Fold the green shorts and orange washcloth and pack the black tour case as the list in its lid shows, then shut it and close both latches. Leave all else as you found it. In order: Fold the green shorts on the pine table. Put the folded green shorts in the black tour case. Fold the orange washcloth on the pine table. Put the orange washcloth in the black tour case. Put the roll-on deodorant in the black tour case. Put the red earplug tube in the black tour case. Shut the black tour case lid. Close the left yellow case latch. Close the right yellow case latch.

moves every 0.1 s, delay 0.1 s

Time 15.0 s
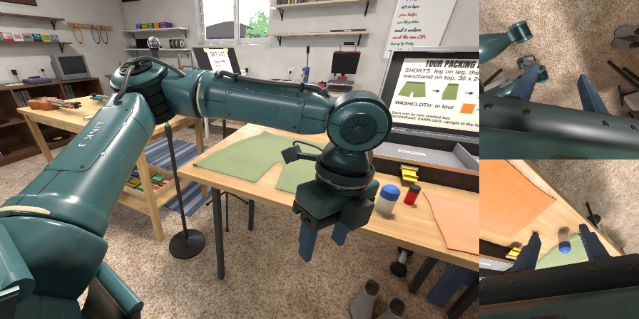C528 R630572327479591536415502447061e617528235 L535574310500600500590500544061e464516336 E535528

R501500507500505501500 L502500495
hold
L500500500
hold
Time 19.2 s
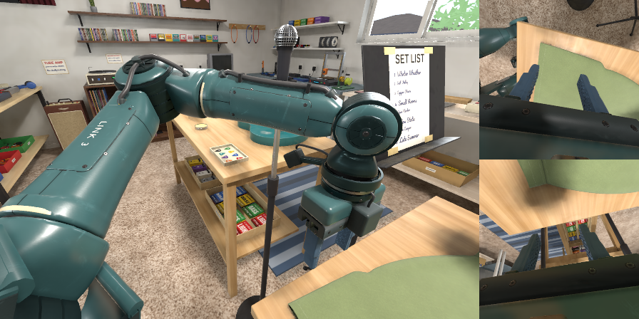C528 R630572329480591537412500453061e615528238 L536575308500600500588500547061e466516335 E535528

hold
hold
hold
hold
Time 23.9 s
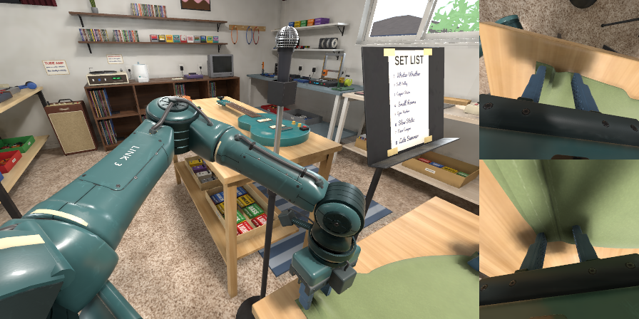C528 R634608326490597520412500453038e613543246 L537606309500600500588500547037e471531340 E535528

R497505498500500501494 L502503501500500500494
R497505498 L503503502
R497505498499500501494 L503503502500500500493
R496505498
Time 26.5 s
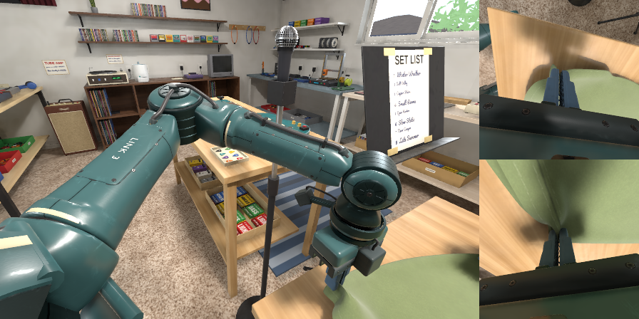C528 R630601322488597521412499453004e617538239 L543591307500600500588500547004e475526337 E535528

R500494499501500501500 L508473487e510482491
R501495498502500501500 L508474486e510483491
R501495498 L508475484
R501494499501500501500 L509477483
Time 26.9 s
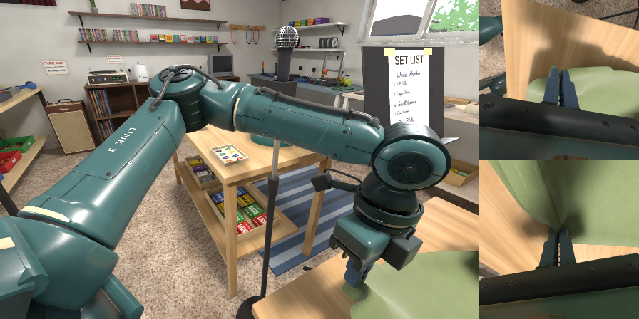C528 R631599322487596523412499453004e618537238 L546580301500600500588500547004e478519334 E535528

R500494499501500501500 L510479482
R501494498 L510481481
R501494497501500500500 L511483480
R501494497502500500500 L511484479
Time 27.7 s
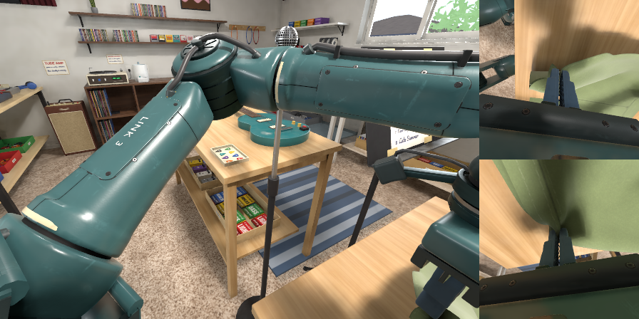C528 R631594320485595526412499452004e619535234 L555565283500600500588500547004e491510324 E535528

R500498499 L504497493
hold
L500500500
hold
R500501500
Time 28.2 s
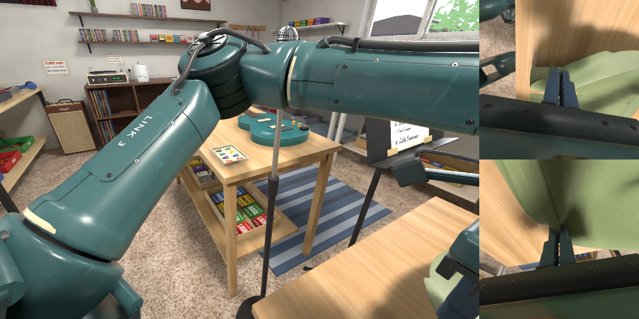C528 R632593319485595527412499452004e620535233 L557564280500600500588500547004e494509322 E535528

hold
hold
E498500
E485503
E458510
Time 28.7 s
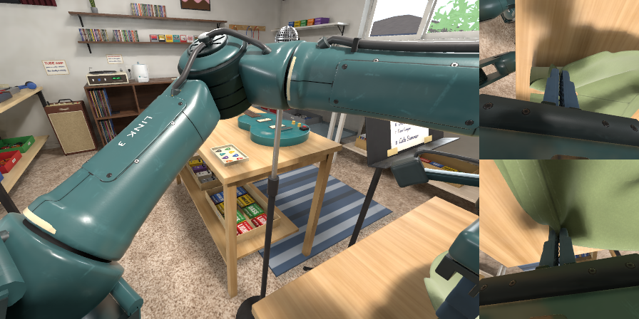C528 R631593320485595527412499452004e620535233 L557564281500600500588500547004e494509322 E535528

E424519
E393528
E371533
E362535
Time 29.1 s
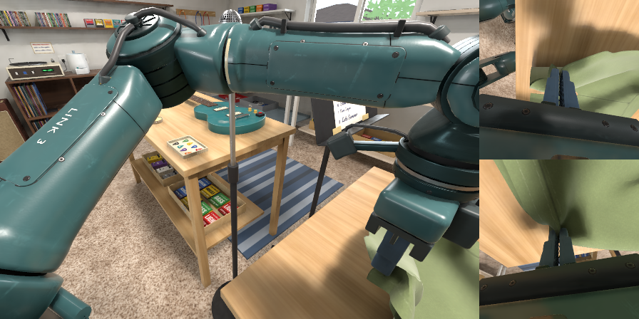C532 R604592350479595522427499431004e615533263 L542562293500600500573500568004e470508317 E520532

E370533
E391528
E425519
hold
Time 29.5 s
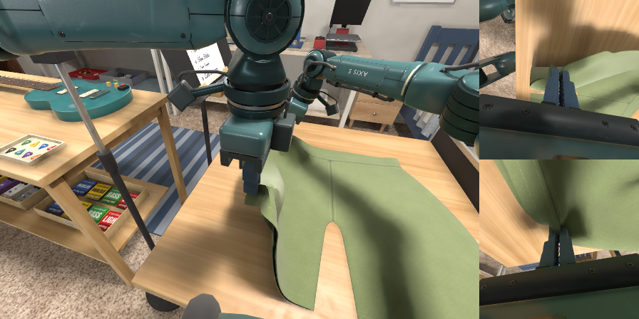C541 R516589388470595506479499402004e574530323 L497559306500600500521500598004e425505285 E485541

hold
hold
hold
hold
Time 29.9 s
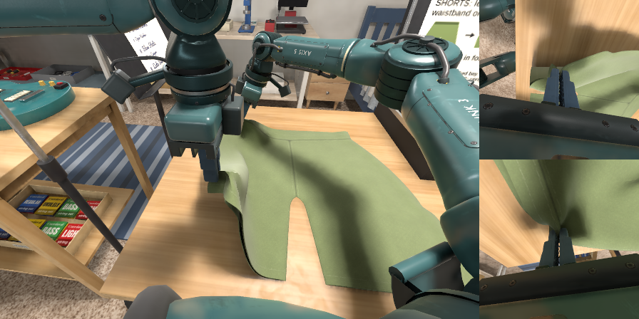C542 R500588389470595503489499401004e565530330 L490559305500600500512500599004e420504278 E480542

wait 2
B499499500
B497496500
B495492500
B493487500
B491482500
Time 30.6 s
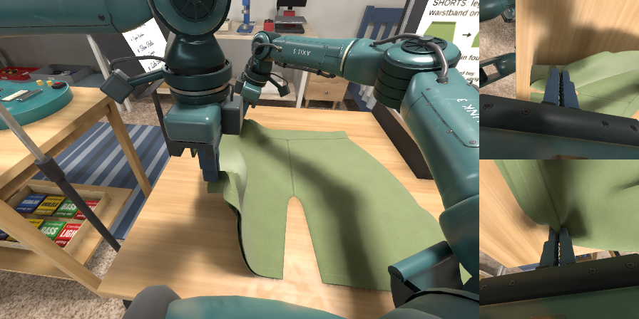C542 R500588389470595503489499401004e565530330 L490559305501600500512500599004e420504278 E480542

L501500500500500501500 B489478500
B487475500
B485472500
B483469500
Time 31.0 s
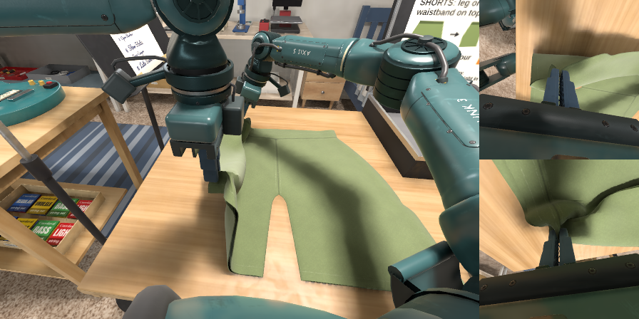C542 R500588389470595503489499401004e565530330 L490559305500600500512500599004e420504278 E480542

B482467500
B481464500
B480463500
B480462500
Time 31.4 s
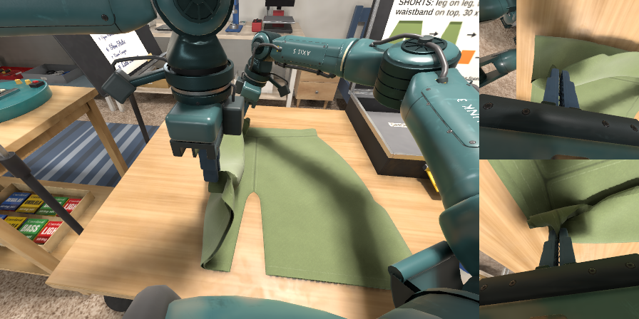C542 R500588389470595503489499401004e565530330 L490559305500600500512500599004e421504278 E480542

B479462500
B480462500
B480462500
B481464500
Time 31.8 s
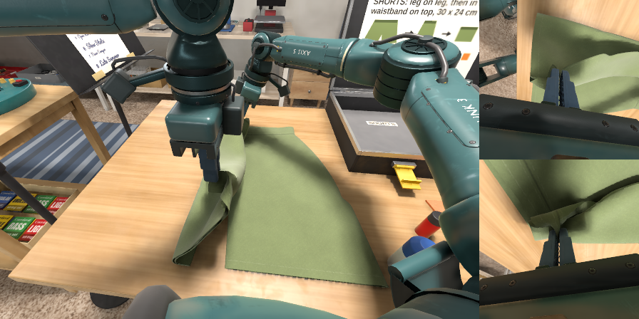C542 R500588389470595503489499401004e565530330 L490559306500600500512500599004e420504278 E480542

B481465499
B483468499
B484470500
B486474500
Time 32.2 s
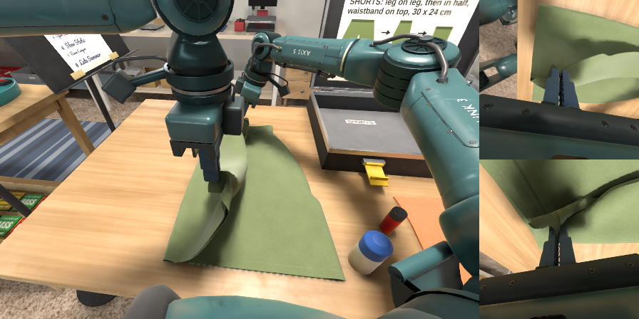C542 R500588389470595503489499401004e565530330 L490559306500600500512500599004e420504278 E480542

B488477500
B490481500
B492486500
B494490500
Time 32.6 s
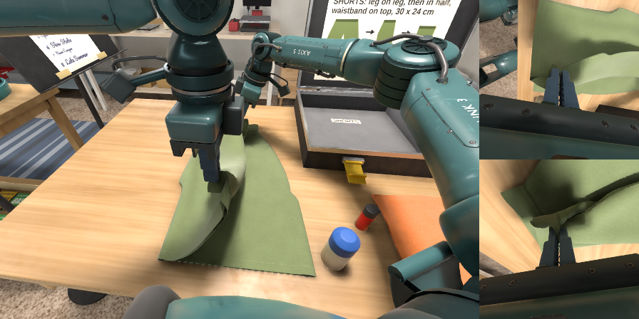C542 R500588389469595503489499401004e565530330 L490559305499600500512500599004e420504278 E480542

B497494500
hold
L499500500
hold
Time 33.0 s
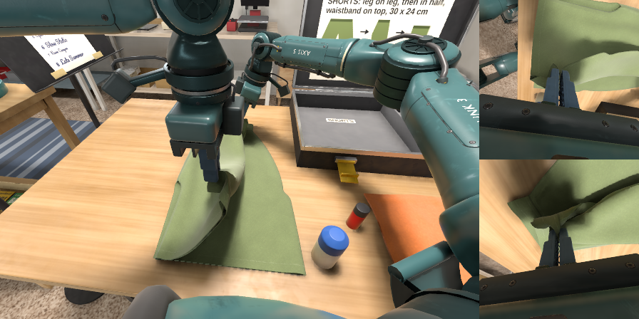C542 R500588389469595503489499401004e565530330 L490559305499600500512500599004e420504278 E480542

hold
hold
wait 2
R500500501500500502500 L504503500
R501501501501500504500 L510506500
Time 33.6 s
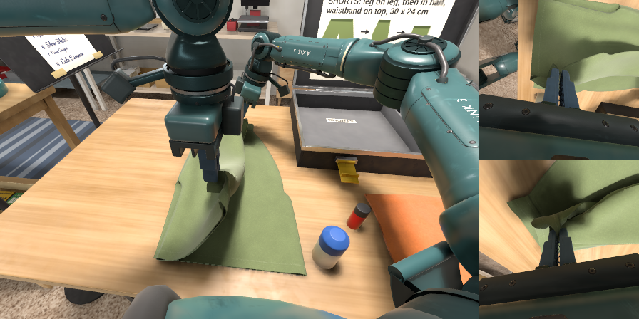C542 R500588389470595503489499401004e565530330 L490559305500600500512500599004e420504278 E480542

R502502502501500506500 L516510499
R503501503501500508500 L520513499
R503502503501501509500 L522515499
R503503503501501510500 L522515499
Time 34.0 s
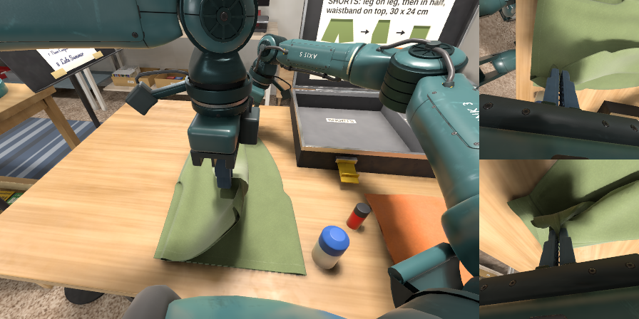C542 R501589390462592504489500401004e569532330 L496563305499600500512500599004e425505280 E480542

R502502502501500510500 L521516498
R502502502502500509500 L520517498
R502503502502500509500 L519518498
R503503501501500509500 L519518497
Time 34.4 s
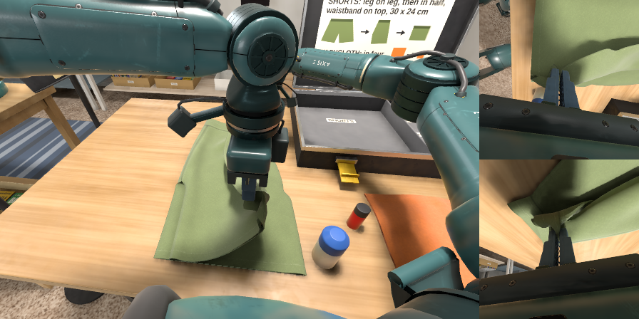C542 R502590391449586506489500401004e575536328 L505570305499600500512500599004e434508284 E480542

R503504501501500509500 L519518498
R503504501501500509500 L518519498
R502504501501500510500 L518520497
R503504500501501509500 L517519497
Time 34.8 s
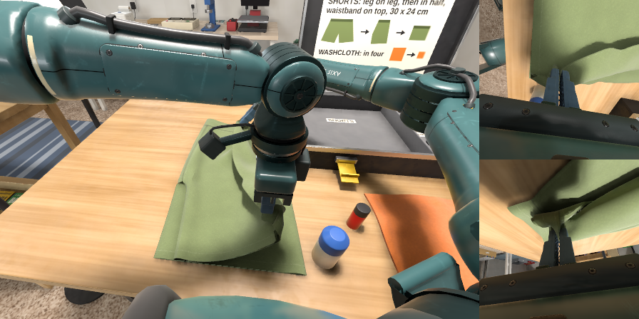C542 R503591391438578507489500401004e580540327 L513578304499600500512500599004e441512286 E480542

R503503500501501507500 L513515497
R502502500501500505500 L509511498
L504506499e504500500
hold
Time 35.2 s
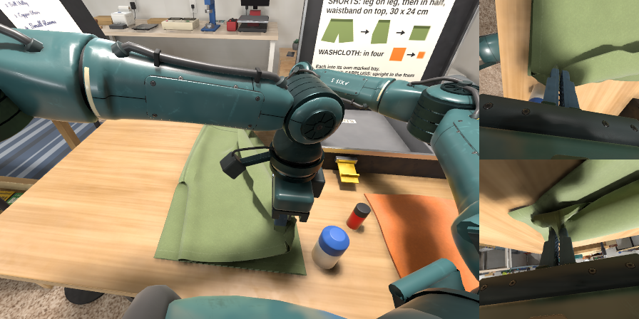C542 R504593391430571508488500401004e584544325 L519585303499600500512500599004e447515288 E480542

hold
hold
hold
R497498500 L496494501
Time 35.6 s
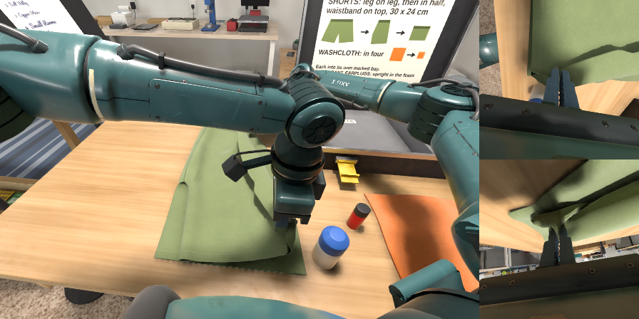C542 R504593391430571508488500401004e584544325 L519585303500600500512500599004e447515287 E480542

R494496501 L492488501
R490492501500500499500 L486482502500500499500
R488490501500500498500 L482478503
R486489501500500497500 L478475503
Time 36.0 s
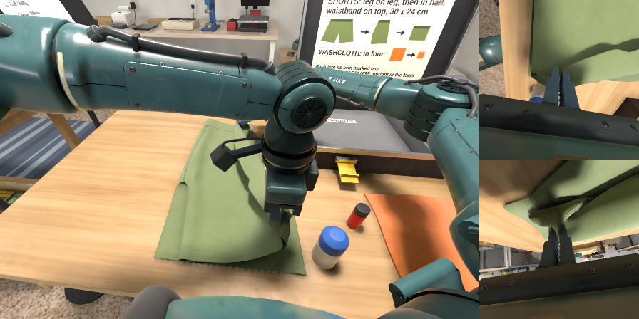C542 R501591391430571508488500401004e582544326 L514579303500600500512500599004e443513287 E480542

R486490501 L478475503
R485489501499500498500 L477476503
R486489501499500498500 L476477503
R485490501500500498500 L476478503
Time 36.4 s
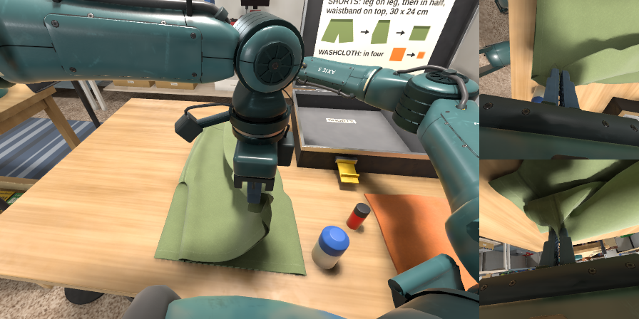C542 R495586392433574507489500401004e577540328 L505569305501600500512500599004e434509284 E480542

R485490501 L476479503e480490490
R485490501 L475480504
R485489502500500499500 L474480504
R485489502 L473480504
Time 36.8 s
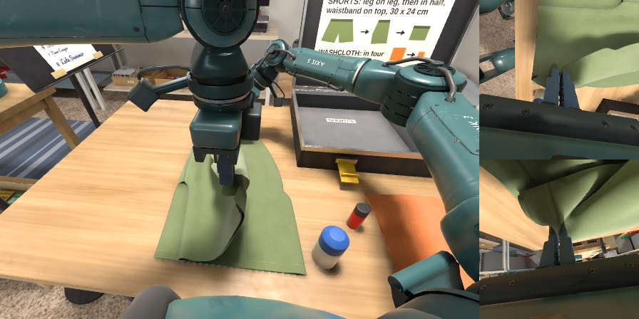C542 R489582392434575508488500401004e572538329 L494560306501600500512500599004e425505280 E480542

R485490501500500499500 L472481504
R485491501 L472482503
R484492502500501499500 L471484503
R483493502 L470487504
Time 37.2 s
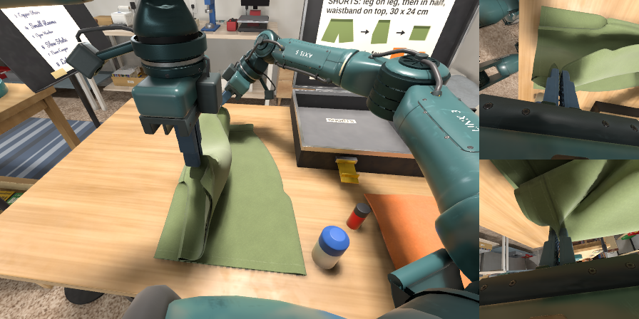C542 R482578393435576507488500401004e565536331 L482552307501600500512500599004e416503275 E480542

R483495502500500499500 L470490504
R484496502 L470492504
R483496502 L469494504e480501487
R482496502 L468495504e480501486
